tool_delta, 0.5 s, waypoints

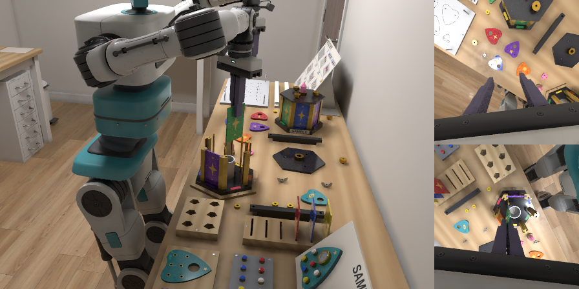R 70 430 1040, 0 100 -1, -68 0 73, 3. L 128 396 1481, -1 100 0, 56 0 -83, 61. Base. Camera 683, 2 46 89, 100 -4 0

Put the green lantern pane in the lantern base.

R472593497499500536497 L500499500500500500500 B500500500
